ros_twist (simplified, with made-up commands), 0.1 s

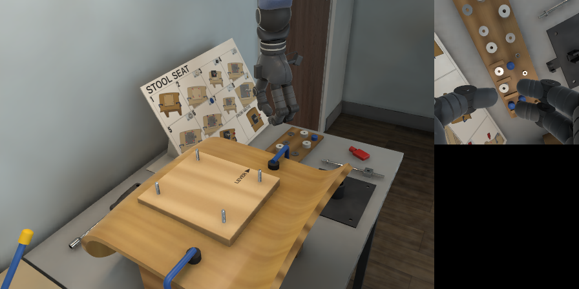R 241 -897 146, 0 1 -100, -13 99 1, 21, tips 0 -22 159, 15 21 160, -15 21 160. Base. Camera 601 -107 625, -21 -81 -54, -95 29 -7

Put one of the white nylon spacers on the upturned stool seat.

twist: {linear: {x: -0.072, y: -0.073, z: -0.106}, angular: {x: 0.00, y: 0.00, z: 0.00}}
gripper: {position: 0.021}
thumb: {thumb_x: 0.000, thumb_y: 0.000, thumb_z: 0.000}
index: {index_x: 0.000, index_y: 0.000, index_z: 0.000}
middle: {middle_x: 0.000, middle_y: 0.000, middle_z: 0.000}
cmd_vel: {linear: {x: 0.000, y: 0.000}, angular: {z: 0.00}}
